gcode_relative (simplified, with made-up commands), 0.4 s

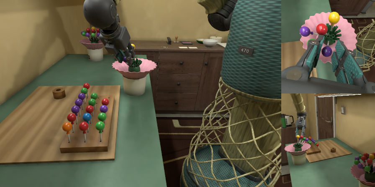R 621 -215 189, -54 -45 -71, -62 79 -4, 29. Camera 917 392 380, -46 -76 -46, -86 51 2

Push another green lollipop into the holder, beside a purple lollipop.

G91 G1 X18.1 Y10.9 Z17.3 A1.0 B-1.1 C0.5 S29.4
